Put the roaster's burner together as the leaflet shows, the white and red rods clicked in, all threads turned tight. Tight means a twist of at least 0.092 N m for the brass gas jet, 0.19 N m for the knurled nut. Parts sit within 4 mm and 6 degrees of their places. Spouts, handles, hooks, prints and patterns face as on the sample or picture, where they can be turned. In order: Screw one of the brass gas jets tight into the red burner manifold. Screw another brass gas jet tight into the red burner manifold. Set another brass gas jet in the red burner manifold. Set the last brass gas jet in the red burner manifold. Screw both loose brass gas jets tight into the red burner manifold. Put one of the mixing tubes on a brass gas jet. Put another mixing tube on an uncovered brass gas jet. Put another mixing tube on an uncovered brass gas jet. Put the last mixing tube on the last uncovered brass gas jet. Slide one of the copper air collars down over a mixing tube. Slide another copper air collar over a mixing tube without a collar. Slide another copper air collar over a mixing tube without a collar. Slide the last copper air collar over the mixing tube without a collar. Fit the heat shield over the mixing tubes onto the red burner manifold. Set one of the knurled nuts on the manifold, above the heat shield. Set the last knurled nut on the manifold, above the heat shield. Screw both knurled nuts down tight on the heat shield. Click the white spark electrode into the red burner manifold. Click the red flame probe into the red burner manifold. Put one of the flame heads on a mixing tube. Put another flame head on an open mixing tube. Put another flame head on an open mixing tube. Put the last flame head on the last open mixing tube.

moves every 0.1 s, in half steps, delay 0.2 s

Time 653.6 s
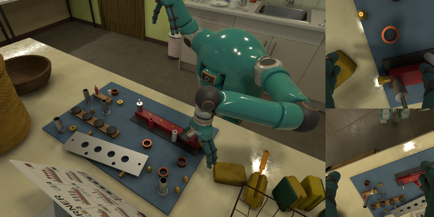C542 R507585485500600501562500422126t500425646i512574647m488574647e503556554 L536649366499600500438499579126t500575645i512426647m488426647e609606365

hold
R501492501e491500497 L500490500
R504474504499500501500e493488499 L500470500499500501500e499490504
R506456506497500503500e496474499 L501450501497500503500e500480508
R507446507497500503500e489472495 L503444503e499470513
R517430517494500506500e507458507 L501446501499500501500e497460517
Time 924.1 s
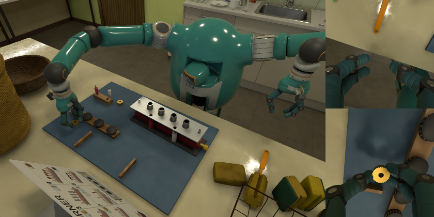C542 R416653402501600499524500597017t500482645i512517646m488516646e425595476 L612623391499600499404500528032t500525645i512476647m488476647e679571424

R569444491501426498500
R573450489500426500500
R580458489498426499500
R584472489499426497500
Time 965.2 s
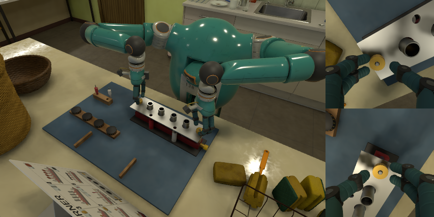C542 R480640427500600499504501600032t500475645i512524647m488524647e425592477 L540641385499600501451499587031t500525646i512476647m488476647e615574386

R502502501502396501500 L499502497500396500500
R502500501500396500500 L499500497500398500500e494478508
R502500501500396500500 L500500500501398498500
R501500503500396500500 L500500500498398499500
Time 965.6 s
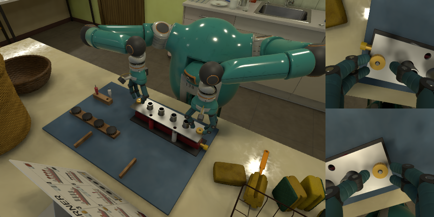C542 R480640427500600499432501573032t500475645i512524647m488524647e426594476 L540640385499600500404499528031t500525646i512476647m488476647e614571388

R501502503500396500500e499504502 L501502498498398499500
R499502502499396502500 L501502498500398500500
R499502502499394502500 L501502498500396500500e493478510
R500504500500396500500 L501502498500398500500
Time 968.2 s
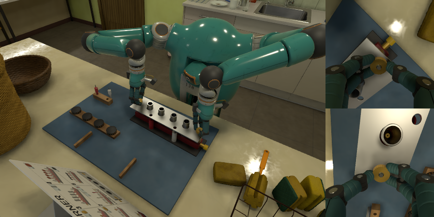C542 R480643427500600499458500409016t500483644i512518646m488516646e425601475 L541643384500600500506500400016t500517645i512484646m488485646e611560393

R502498497500602500500 L498498499500600500500t500477489i500519492m500518492e506516492
R502498497498602499500 L498500499502600501500
R502498497498602499500 L499498502502600501500
R501498496501602498500e501486503 L499498502499598502500
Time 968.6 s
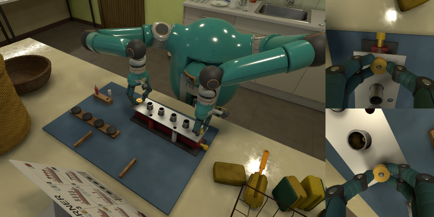C542 R480644427500600500407500462016t500484644i512518646m488516646e425599475 L540643384500600500438500421016t500517645i512484646m488485646e612565390

R499498497501600498500 L499500502499598502500
R499498497500600500500 L499500502500598500500
R498498496500602500500 L499500502500600500500e502514494
R498498496500602500500t500525487i500477490m500480491 L499500502502600501500
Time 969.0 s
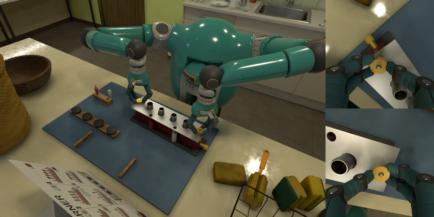C542 R481644427501600499407501537016t500484644i512518646m488516646e425597476 L540643384499600500401499484016t500517645i512484646m488485646e614569388

R497498498498602499500t500524488m500481492 L499498502502600501500
R497498498498602499500t500527485i500475489m500478490 L499498502500598500500t500476488i500520491m500519491
R496498499500602500500t500530483i500473488m500476489 L501500503500598500500t500474487i500521491m500521490
R496498499500602500500e499486504 L501500503502600501500t500475488m500520491e504510498
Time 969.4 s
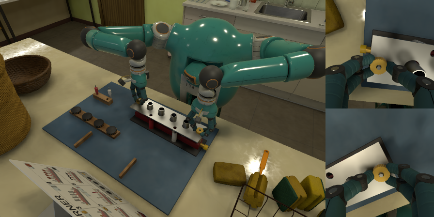C542 R481644426500600499458501591016t500483644i512518646m488516646e425596476 L540644385500600501417499556016t500517645i512484646m488485646e614573387

R494498501500602500500 L501498503502600501500t500478489i500519492m500518492
R496498502500602500500 L501500503500600500500
R496498502500602500500 L501500503500600500500
R495498504500594500500 L500498500500592500500t500475488i500521491m500520491
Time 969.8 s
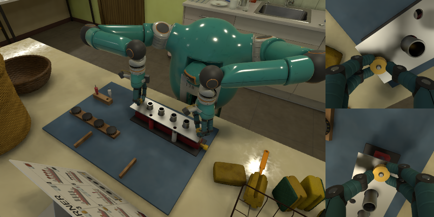C542 R480644426500600499523501597016t500484644i512518646m488516646e425594476 L540644385499600500468499595015t500517645i512484646m488485646e615576386

R497498505500560500500 L499498502500558500500t500472485i500524489m500523489
L499500502502522501500t500469483i500527488m500524488
R500500500500504500500 Li500527487
hold
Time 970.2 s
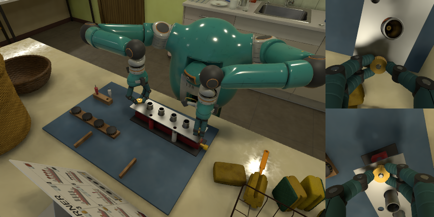C542 R480643426500600499580501560014t500484644i512515646m488515646e425593477 L541644385500600500534500594015t500517645i512484646m488486646e616579385

R500500500500510500500
R499500502500546500500 L496498502
R499500502498578499500
R500500500498560499500e499488504
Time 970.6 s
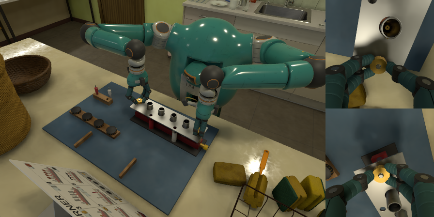C542 R479644426500600499584500555014t500484644i512515646m488515646e425593477 L541644385499600500538500592015t500517645i512484646m488486646e616579385

R501500498500526500500i500477489m500475488 Le496492502
hold
hold
Rt500524488i500483492m500480491 Lt500476488i500521491m500518492
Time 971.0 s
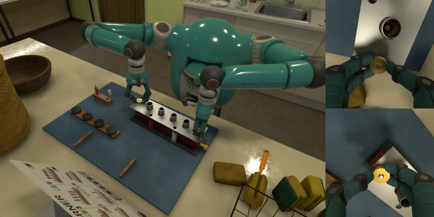C542 R479644427500600499598500520015t500483644i512514646m488516646e425591478 L541644385500600501538500593015t500517645i512484646m488486646e616579385

Rt500508497i500494498m500493498 Lt500492497i500507498m500506498
Rt500499500i500501500m500501500 L498498503500502500500t500501500i500499500m500499500
Rt500498500i500502500m500502500 Lt500502500i500498500m500498500
R499500497t500498500i500503500m500503500 L496500502t500503500i500498500m500497500
Rt500497500i500504500m500504500 Lt500504500i500497500m500497500
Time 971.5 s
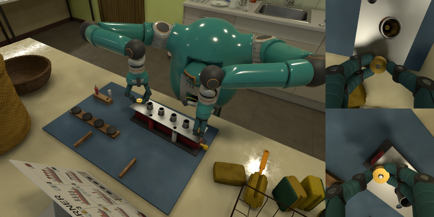C542 R479643427500600499598500520018t500481645i512515646m488518646e425591478 L541643385500600500538500592018t500518645i512481647m488484647e616578385

Rt500492500i500510500m500508500 Lt500508500i500492499m500491499
Ri500510500m500506500 Li500493499m500490499
Rt500496500 Li500495500m500491500
Ri500502500 Lm500497500
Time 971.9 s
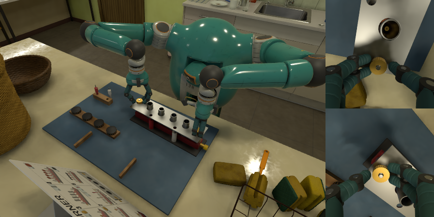C542 R479644427500600499598500519031t500475645i512523646m488524646e425591477 L541644385500600501539500592030t500524645i512476647m488478646e615578385

R500498500m500501500 Lt500501501m500500501
R500494500 L501496498m500502500
R500490500 L501490498
R500484500 L500482500m500501500
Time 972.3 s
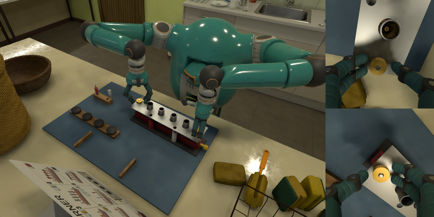C542 R479643427500600499598500519037t500473645i512527646m488526646e425591477 L541643385500600501539500592038t500528645i512473647m488472646e615578385

R499476502 L504474501500498500500
R489464509500496500500 L521458502500492500500
R472456520500492500500 L541444504500482500500
R449468536501486498500 L563438506500472500500
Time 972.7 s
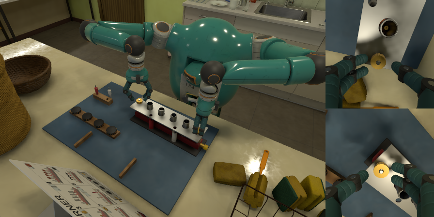C542 R479639427500600499598500519037t500473645i512527646m488526646e425590477 L542639385500600501538500593037t500528646i512473647m488474646e616577386

R432486548501482498500 L581442509501464498500
R423496557500482500500 L593458509501460498500
R420500557500482500500 L600474509500460500500e596482536
R422502556500482500500 L604488510500460500500e599488543
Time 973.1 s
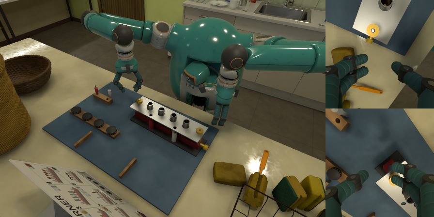C542 R467633435501600499595500530037t500473645i512527646m488526646e424584492 L556626386499600500516500599037t500528646i512473647m488474646e629570389

R423500554500480500500 L606494511501462498500e599498547
R424504552500480500500 L605500508501462498500e597504553
R429508549499482502500 L604500510501460498500
R448522537499486502500 L604500510501460498500
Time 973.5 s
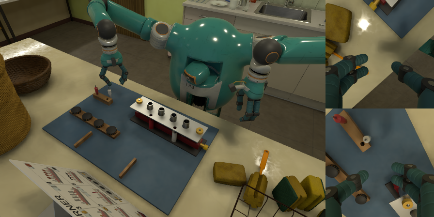C542 R450633447501600499590500543037t500473645i512527646m488526646e428575517 L579624388499600500486500599037t500528646i512473647m488474646e651568398

R469530525502488501500 L600498509501462498500
R486530510502492501500 L585500506501468498500
R496524502500494500500 L569502505501474498500
R500514500 L548500504501482498500
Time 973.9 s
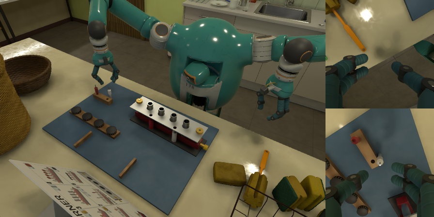C542 R440637454501600499586500552037t500473645i512527646m488526646e434570528 L599624390499600500460499592037t500528646i512473647m488474646e671570413

L529500503501490498500
L514500500
L504500501500498500500
hold
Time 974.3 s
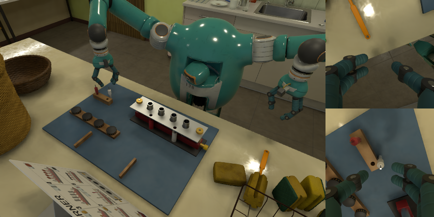C542 R440641455501600499584500554037t500473645i512527646m488526646e434570528 L611624391500600501447499585037t500528646i512473647m488474646e679573422

hold
R500512500t500503500i500496500m500496500
R498526499t500504500i500495500
R501540498502500501500m500495500
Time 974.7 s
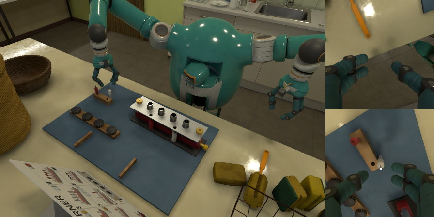C542 R440641455500600499584500554036t500473645i512527646m488526646e434570528 L611624391499600501447499585037t500528646i512473647m488474646e679573423

R501548498t500504500i500495500m500495500
R500540500t500502500i500498500m500498500
R500526500t500511497i500491498m500492498
R500512500t500502500i500498500m500498500
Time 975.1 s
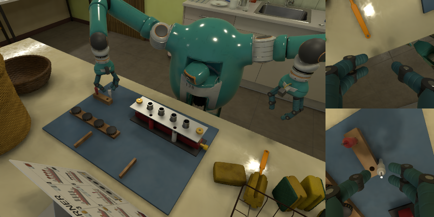C542 R440650454500600500584500554026t500478645i512521646m488521646e432571526 L611624391499600501447499585037t500528646i512473647m488474646e679573423

Rt500509497i500492498m500492498
Rt500496502i500502501m500502501
Rm500503501
Rt500499502i500499501m500499501
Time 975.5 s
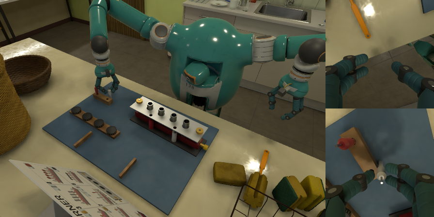C542 R440652454500600500584500554013t500485643i512515645m488515645e432572525 L611624391499600501447499585037t500528646i512473647m488474646e679573423

Rt500503501i500496501
Rt500505500m500496500
Rt500505500i500495500m500496500
Rt500505500i500494500m500496500
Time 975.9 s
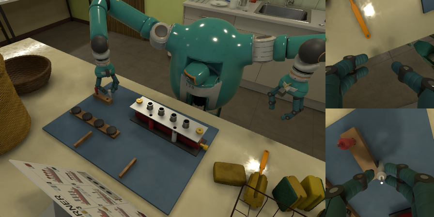C542 R440652454500600500584500554014t500484646i512515647m488515646e432572525 L611624391499600501447499585037t500528646i512473647m488474646e679573423

Rt500505500i500494500m500496500
Rt500499500i500499500m500498500
Rt500506497i500496497m500496498
Rt500512495i500492496m500492497
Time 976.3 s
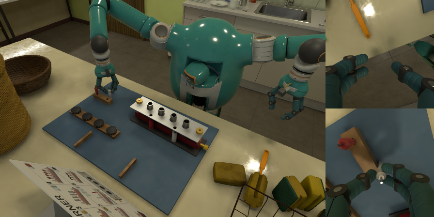C542 R440652454500600500584500554007t500487646i512511648m488512647e432572525 L611624391499600501447499585037t500528646i512473647m488474646e679573423

Rt500516493i500489495m500490496
hold
R500492500i500488495m500489495
R500480500
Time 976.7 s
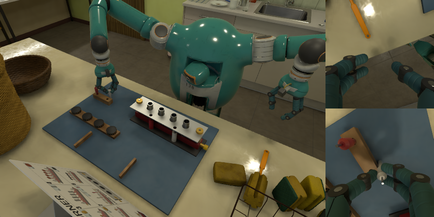C542 R440652454500600500584500554004t500489645i512510646m488511646e432572525 L611624391499600501447499585037t500528646i512473647m488474646e679573423

R500464500
R503452499500496500500
R515442488500478500500
R528438476500458500500
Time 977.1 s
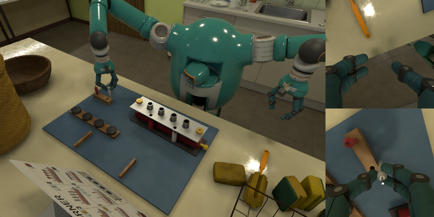C542 R440647454500600500584500554004t500489645i512510646m488511646e433571526 L611624391499600501447499585037t500528646i512473647m488474646e679573423

R537440467500442500500
R541442465500432500500
R543446464500428500500
R547450462500426500500
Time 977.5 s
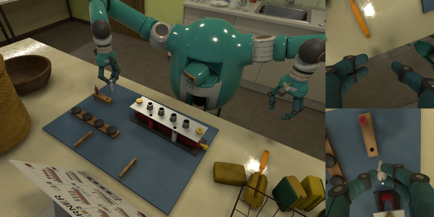C542 R446633449500600500561501580004t500489645i512509646m488511646e431572523 L611624391499600501447499585037t500528646i512473647m488474646e679573423

R551456460502426501500e478524422
R553464456502428501500e482524413
R557474454500428500500e489522406
R558484453500428500500e497520404
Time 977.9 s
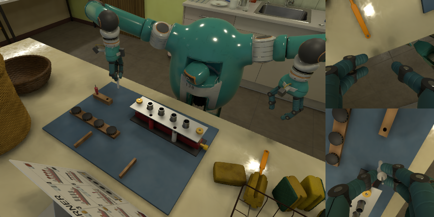C542 R457623441499600500509500600004t500489645i512509646m488511646e426578509 L611624391500600501447499585037t500528646i512473647m488474646e679573422

R560492451500428500500e504522401
R561498452500428500500e510524403
R562500450500428500500e517512410
R561502452500428500500e525496420
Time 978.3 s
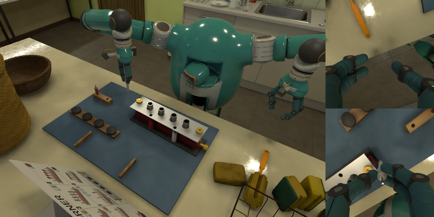C542 R470620430499600500455500589004t500489645i512509646m488511646e425583488 L611624391500600501447499585037t500528646i512473647m488474646e679573422

R561500452500428500500e529484428
R561500452500428500500e533480433
R560502451500428500500e537484434
R560500451500426500500e540492433
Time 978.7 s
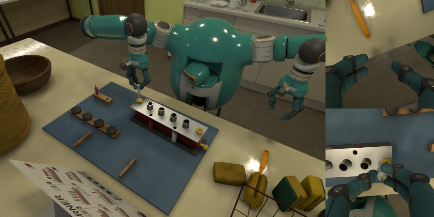C542 R483620420499600500415500553004t500489645i512509646m488511646e430583469 L611624391500600501447499585037t500528646i512473647m488474646e679573422

R561504452501426498500e542490437
R561506452501428498500e545494441
R558508453500428500500e547504440
R558516453500428500500e548502446
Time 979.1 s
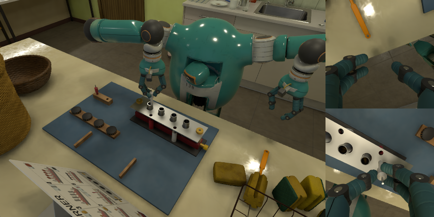C542 R495620410500600500400500506004t500489645i512509646m488511646e439580454 L611624391500600501447499585037t500528646i512473647m488474646e679573422

R557522454500428500500e547498452
R555518455498430499500e546502456
R547520462500440500500
R539516471500450500500
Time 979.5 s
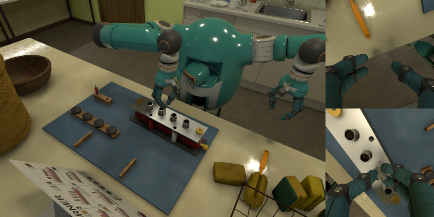C542 R509624398500600500415500448004t500489645i512509646m488511646e450580442 L611624391499600501447499585037t500528646i512473647m488474646e679573423

R528512480500464500500
R517508485498476499500
R508504491498488499500 L500500500
hold
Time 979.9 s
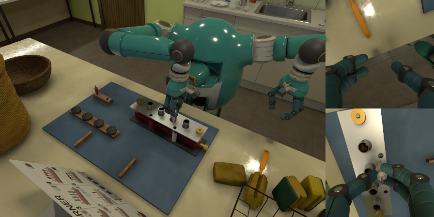C542 R517627392499600501437500423004t500489645i512509646m488511646e458582434 L611624391499600501447499585037t500528646i512473647m488474646e679573423

hold
R502506501499500502500
R503512499498500503500
R504514498
R504514498499500502500
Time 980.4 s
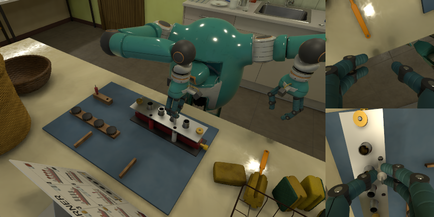C542 R518628392499600500439499420004t500489645i512509646m488511646e459583434 L611624391499600501447499585037t500528646i512473647m488474646e679573423

R501512498
R500508500
R500506500
R500508500
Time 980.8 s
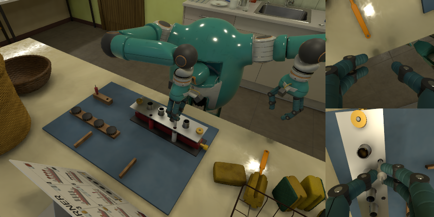C542 R519631391498600499439498420004t500489645i512509646m488511646e460584433 L611624391499600501447499585037t500528646i512473647m488474646e679573423

R500510500
R500514500
R500518500
R500522500
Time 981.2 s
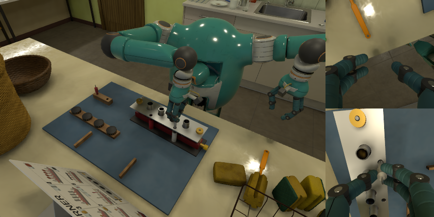C542 R518632391498600499439498421004t500489645i512509646m488511646e459585433 L611624391499600501447499585037t500528646i512473647m488474646e679573423

R500526500i500490496m500489495
R500528500
R500522500
R500512500
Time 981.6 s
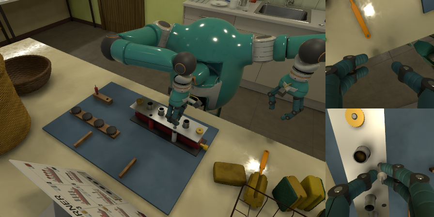C542 R519638391498600499439498421004t500489645i512509646m488511646e459588433 L611624391499600501447499585037t500528646i512473647m488474646e679573423

hold
R499502502
hold
R500500500
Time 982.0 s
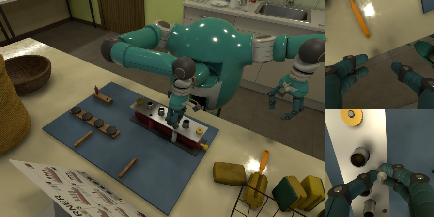C542 R519641391498600499439498421004t500489645i512510646m488511646e459589432 L611624391499600501447499585037t500528646i512473647m488474646e679573423

Rt500516492i500488495m500487494
R500504500t500519490i500486494m500485493
R500508500i500485494m500484493
R500514500
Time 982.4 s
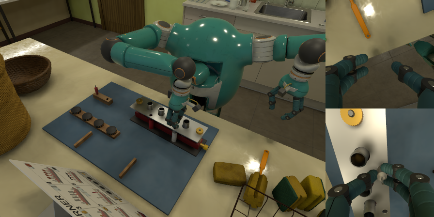C542 R519641391498600499439498421004t500489645i512509646m488511646e458589433 L611624391499600501447499585037t500528646i512473647m488474646e679573423

R500518500
R497524501500500500500
R497530501
R497532501i500485493m500485494
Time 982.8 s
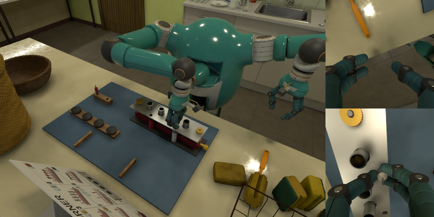C542 R519642391498600498439497421002t500490644i512509646m488511646e459590433 L611624392499600501447499585037t500528646i512473647m488474646e679573423

R497534501
R497534501
hold
hold
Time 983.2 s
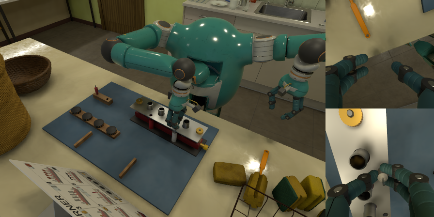C542 R519642391498600497439496421001t500491643i512508645m488511645e458590433 L611624392499600501447499585037t500528646i512473647m488474646e679573422

R497524501
R497514501
R497502498
R498494499
R497494501
